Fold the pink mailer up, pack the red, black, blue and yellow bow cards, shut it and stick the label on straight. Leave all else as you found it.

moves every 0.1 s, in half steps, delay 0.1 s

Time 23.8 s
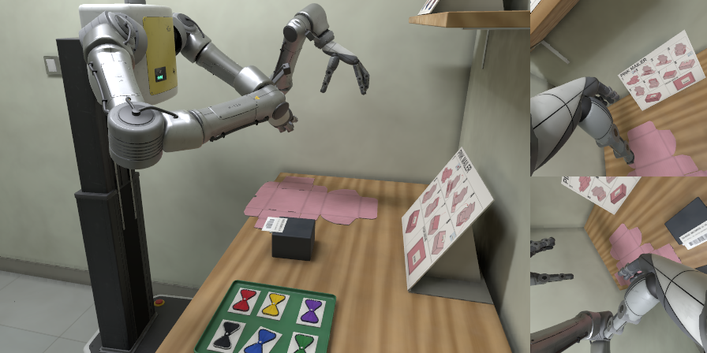C520 R515557560521480596528595514104t509490633i525612635m507613635r489613631e438556448 L562549577500600500401500517104t509510633i525388635m506387635r489387631e501563628

R481558573607556616500e448616564
R478568561606554623500e441610570
R474578552606550623500e434604575
R467588546602548621500e428596579
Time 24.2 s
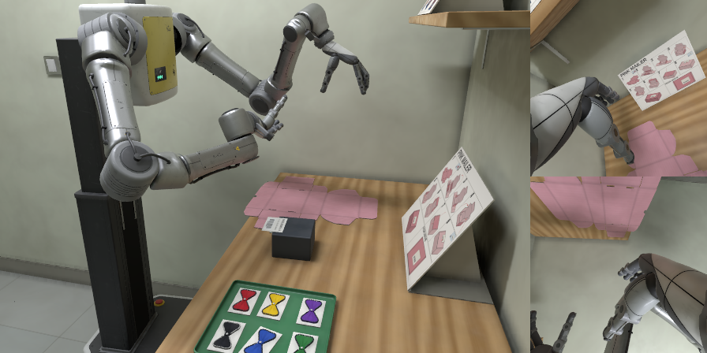C520 R513570571579465551475558578104t509490633i525612635m507613635r489613631e426578461 L562550577500600500401500517104t509510633i525388635m506387635r489387631e501563628

R461592546597544618500e426584582
R449592547594542615500
R442588548589542608500e428560579
R438584548582540598500e435548573
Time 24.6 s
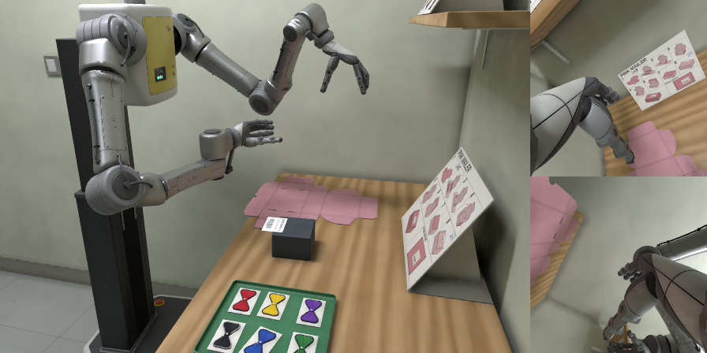C520 R505591579597520516489477597104t509490633i525612635m507613635r489613631e410593477 L562549577500600500401500517104t509510633i525388635m506387635r489387631e501563628

R436576547574536588500e439538569
R435566545565534579500e444530562
R438554542556530568500e452524555
R445542538546526557500e462518548
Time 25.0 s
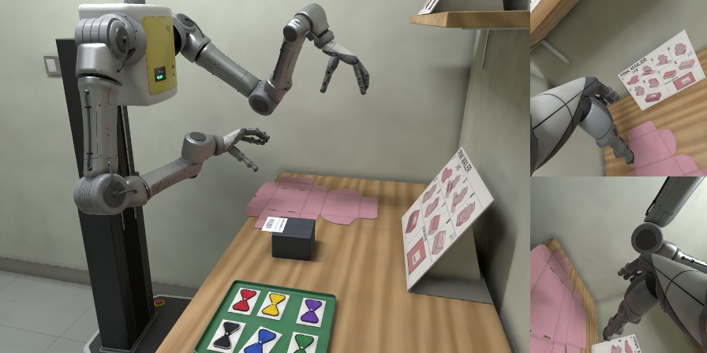C520 R492607587575564515535441573104t509490633i525612635m507613635r489613631e398600490 L562549577500600500401500517104t509510633i525388635m506387635r489387631e501563628

R453532533536522546500e468512540
R461522526526518534500e479508530
R474514517518512524500e486504520
R485508508509506513500e496504509
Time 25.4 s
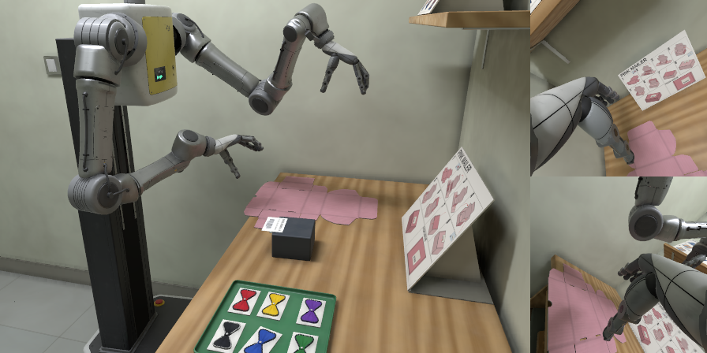C520 R483613593559578521560441554104t509490633i525612635m507613635r489613631e392602497 L562550578500600500401500517104t509510633i525388635m506387635r489387631e501563628

hold
hold
hold
hold
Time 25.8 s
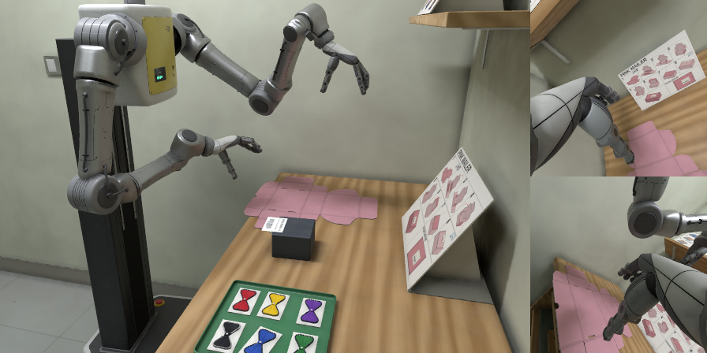C520 R483614593557579522561441553104t509490633i525612635m507613635r489613631e392602497 L562550577500600500401500517104t509510633i525388635m506387635r489387631e501563628

hold
R496496503
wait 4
Ri498500500m499486500r500495501
Ri495500500m498458489r499471498
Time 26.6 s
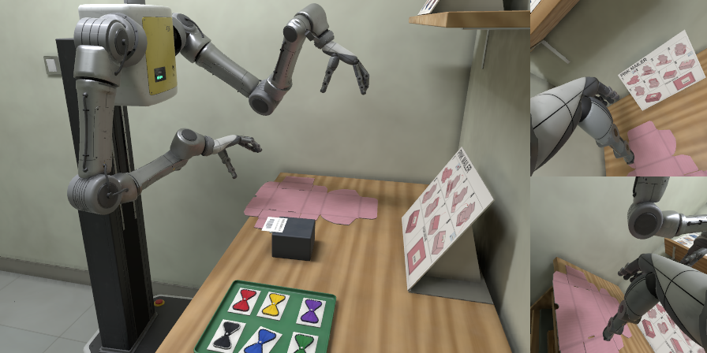C520 R482613594557579522561441553104t509490633i524612635m506609635r489612632e392602497 L562550577500600500401500517104t509510633i525388635m506387635r489387631e501563628

Ri493500500m500441463r499437474
Ri494500499m501455449r500440447
Rm502480461r505468450
Rm501496482r502493472
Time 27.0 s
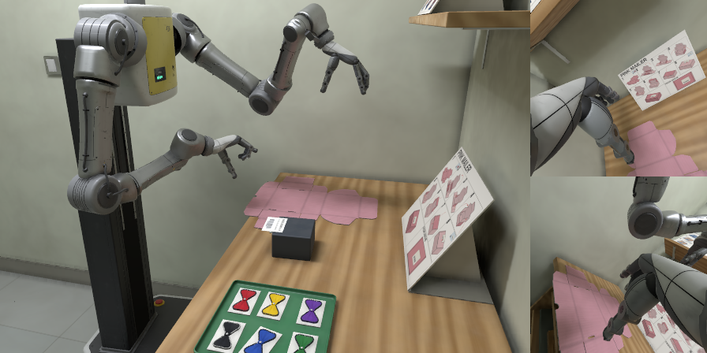C520 R482613594557579522561441553072t509490633i517609635m506548585r489543583e392602497 L562550577500600500401500517104t509510633i525388635m506387635r489387631e501563628

Rr500499492
Rr500501495
R497504501t501502501i500502500r500501496 L494510513500504500500i500501500r500502500e498506523
R497514505498502504500r500501497 L482542538500514500500t500495501i500503501m500502500e485528570
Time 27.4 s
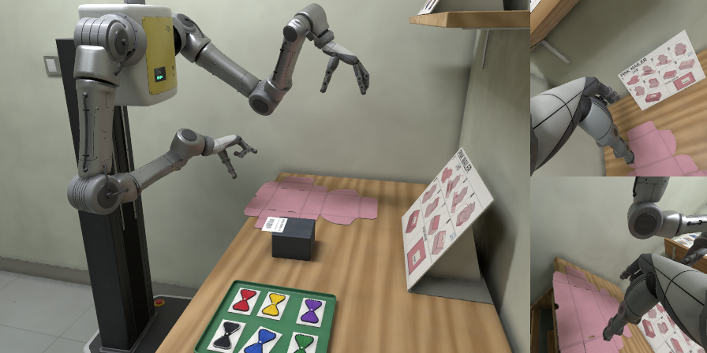C520 R482614593557579522561441553071t509490633i517608636m507547581r489543573e391602497 L562550578500600500402500518104t509510633i525388635m506387635r489387631e501564630

R499516511497502507500t501504501i500499500 L470570563500522500500t500499500i500501500m500501500r500501500e466552597
R508508515496502509500t500506502i500494502m500500499r500500499 L464582576500526500500t500498500i500503500m500504500r500503500
R513500515496502509500t500499500i500499500 L463584575499528502500t500491502i500505501r500505500
R515504516498502510500t500502499i499498499 L463586569499528502500t500499500i500501500m500501500r500501500
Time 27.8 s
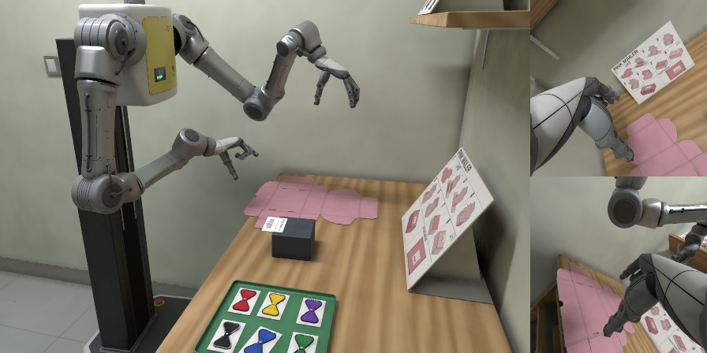C520 R484616596553583519565446553065t509495634i517605636m507547580r489543571e395603500 L555566592500600500406500534097t509505634i525392636m506391635r489391631e491575649

R510514516497502512500t501503499i500498499 L466588564500528500500t500498500i500502500m500502500r500502500
R508520517495504511500t501502500i500497500 L467590562500526500500t499501500i500499500m500501500r500503500
R503522517496504509500t500503500i500495500 L465592556500526500500t500488501i500506501m500505500r500506500
R501524516496502509500t501504500 L466598548499526502500t500500499i500502499m500502500r500502500
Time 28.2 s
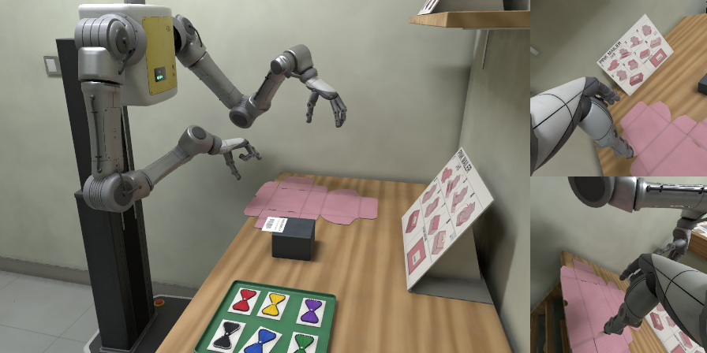C520 R486620599547587515570453553061t510497634i516602636m507547580r489543571e399604505 L549585604500600501414500552091t510501635i525394636m506393635r489395631e476585665

R502524514498502510500i500495500 L467600538499528502500t500501499i500502499m500505500r500503500
R503526512498502510500t501503500 L467604529500528500500t500502499i500502499m500505500r500503500
R503526512496504509500t501504500i500495499 L467606520500526500500t500497500i500505500m500505500r500505500
R501524512496504509500t501504500e516502518 L467608513500526500500i500505500m500504500
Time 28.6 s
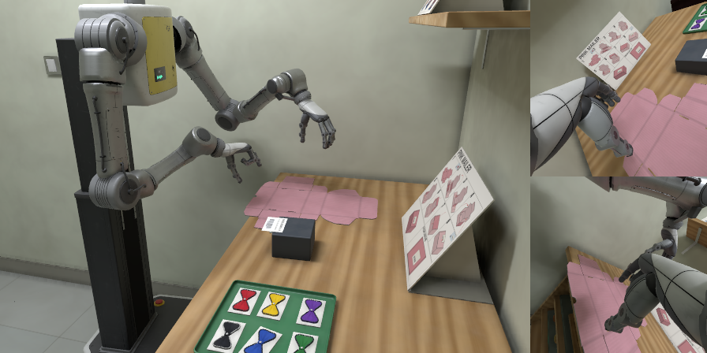C520 R486626602541590512574459553052t511503634i516596635m507547580r489543571e401605509 L542606611500600500426500567084t510500634i525399635m506399635r489399631e461590676

R500524513496502509500t501504500i500495497 L467608509498526499500t501497500i500505500m500505500r500504500
R500526513496502509500t501504498 L465608508498528499500
R500526513498502510500t501504497i500496495 L464608507500528500500t500497500i500504500m500504500r500504500
R499524513498502510500t501505496 L464606507500526500500t500497500e467506513
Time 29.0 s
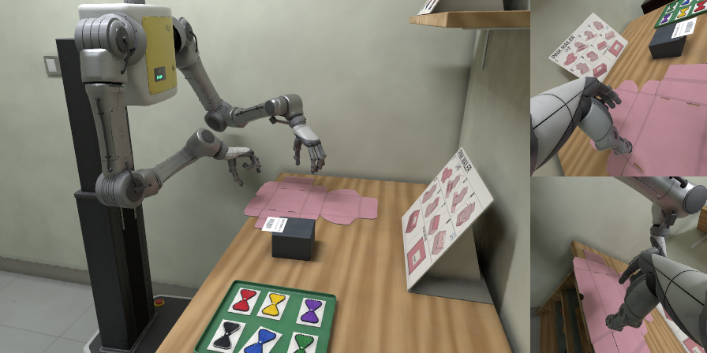C520 R487632605535593509578465553043t512509632i516589631m507547580r489543571e403605513 L536629613500600500441500581076t511496634i525405635m506405635r489404631e451592681

R499524513498502510500t502505495i500496495 L470590508500522500500t501497500e475506506
R499526511496502509500t501505495 L481552502t501497500e488504503
R501526512497502507500t501504495i500496495 L494514499t500498500i500502500m500502500e499500502
R501526512496502509500t501504496i500497497 Lt500501500i500500501m500501500e502500501
